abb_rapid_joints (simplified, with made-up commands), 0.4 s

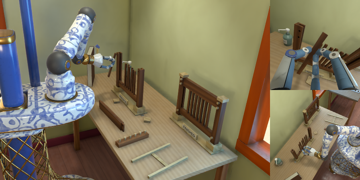R joints -49 54 25 115 53 -84 76, 432 431 973, 95 21 -23, 18 -97 -15, 9, tips 0 -19 147, 6 6 145, -7 7 145. Torso joints 591. Base. Camera -12 -1296 1635, 30 85 -44, 95 -32 4
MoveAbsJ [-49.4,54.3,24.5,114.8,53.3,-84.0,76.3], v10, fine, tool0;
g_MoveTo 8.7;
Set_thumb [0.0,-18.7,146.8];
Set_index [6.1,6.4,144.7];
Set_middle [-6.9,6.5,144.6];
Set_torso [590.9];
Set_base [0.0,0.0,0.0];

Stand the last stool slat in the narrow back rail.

MoveAbsJ [-52.3,67.0,13.7,101.5,42.0,-87.3,71.6], v200, fine, tool0;
g_MoveTo 0.0;
Set_thumb [0.0,-8.4,142.2];
Set_index [-0.4,-0.4,140.0];
Set_middle [-1.2,0.7,140.7];
Set_base [0.0,0.2,0.0];
